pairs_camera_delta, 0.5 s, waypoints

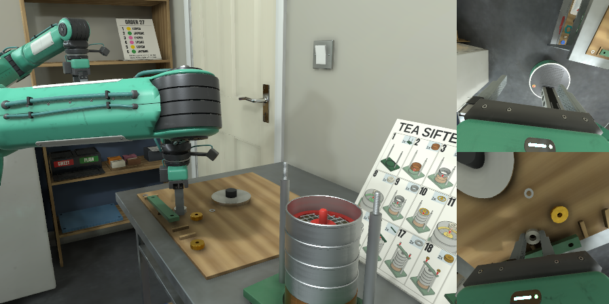R -126 144 999, 2 96 26, 14 26 -96, 29. L -472 -177 1243, 2 97 26, 51 22 -83, 110. Base. Camera 419, -2 -97 -26

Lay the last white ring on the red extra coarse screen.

R: position x=+6 y=-60 z=-27 rotation rx=+0.1 ry=+0.1 rz=-0.1 grip=-29 | L: position x=+0 y=+0 z=+0 rotation rx=+0.1 ry=+0.0 rz=+0.0 | base forward=+0 left=+0 turn_left=+0.0
